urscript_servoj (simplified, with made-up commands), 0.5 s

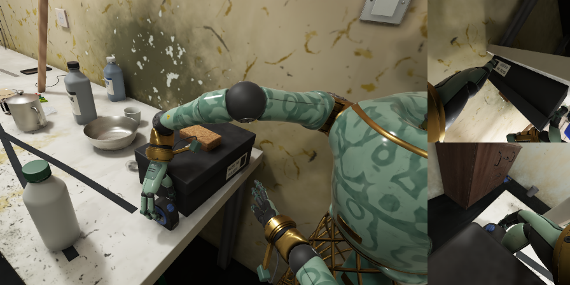R joints 106 -8 -49 78 -88 75 80, 442 -222 790, -26 11 -96, 77 62 -14, 43, tips 13 13 105, 18 68 105, 4 69 105. L joints 75 10 58 111 -65 30 -150, 279 -173 830, 62 -78 7, 75 62 23, 24, tips 47 -87 62, 22 -119 83, 4 -128 85. Torso joints 582. Camera 496 181 1235, -32 -78 -54, -94 34 7
right: servoj([1.8541, -0.1447, -0.8562, 1.3530, -1.5417, 1.3153, 1.3933])
right: rq_move(119)
right: set_thumb([0.013, 0.013, 0.105])
right: set_index([0.018, 0.068, 0.105])
right: set_middle([0.004, 0.069, 0.105])
left: servoj([1.3106, 0.1706, 1.0188, 1.9348, -1.1399, 0.5320, -2.6183])
left: rq_move(180)
left: set_thumb([0.047, -0.087, 0.062])
left: set_index([0.022, -0.119, 0.083])
left: set_middle([0.004, -0.128, 0.085])
set_torso([0.582])

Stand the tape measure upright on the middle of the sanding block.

right: servoj([1.8551, -0.1452, -0.8567, 1.3542, -1.5419, 1.3157, 1.3928])
right: rq_move(162)
right: set_thumb([0.013, 0.015, 0.105])
right: set_index([0.018, 0.062, 0.105])
right: set_middle([0.004, 0.062, 0.105])
left: servoj([1.3107, 0.1705, 1.0186, 1.9351, -1.1391, 0.5325, -2.6193])
left: rq_move(179)
left: set_thumb([0.047, -0.088, 0.062])
left: set_index([0.023, -0.121, 0.080])
left: set_middle([0.004, -0.129, 0.085])
